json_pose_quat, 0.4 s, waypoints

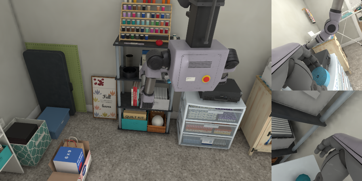R 657 -278 719, 8 -5 -100, 87 49 4, 72, tips 15 3 125, 24 90 125, 5 90 125, -15 90 122, -37 90 109. L 352 33 880, -7 -47 -88, -19 87 -45, 41, tips 15 -17 124, 23 -72 126, 5 -72 125, -12 -43 56, -28 -40 51. Base. Camera -1001 403 1679, 83 -6 -55, -6 -100 1
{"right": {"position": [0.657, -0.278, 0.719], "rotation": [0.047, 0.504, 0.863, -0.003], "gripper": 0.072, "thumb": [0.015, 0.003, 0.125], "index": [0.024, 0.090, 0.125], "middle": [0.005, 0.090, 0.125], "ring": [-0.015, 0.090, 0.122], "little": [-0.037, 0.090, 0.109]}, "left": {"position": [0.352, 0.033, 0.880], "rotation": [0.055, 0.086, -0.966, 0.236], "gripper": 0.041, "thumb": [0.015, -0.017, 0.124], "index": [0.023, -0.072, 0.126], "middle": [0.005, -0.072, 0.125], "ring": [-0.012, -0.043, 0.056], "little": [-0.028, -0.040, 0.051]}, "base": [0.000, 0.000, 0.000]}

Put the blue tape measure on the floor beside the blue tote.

{"right": {"position": [0.665, -0.292, 0.736], "rotation": [0.092, 0.497, 0.862, -0.038], "ring": [-0.015, 0.091, 0.122]}, "left": {"position": [0.323, 0.054, 0.787], "rotation": [0.020, 0.101, -0.982, 0.159], "gripper": 0.025, "thumb": [0.017, -0.034, 0.121], "index": [0.023, -0.064, 0.124], "middle": [0.005, -0.063, 0.122]}}
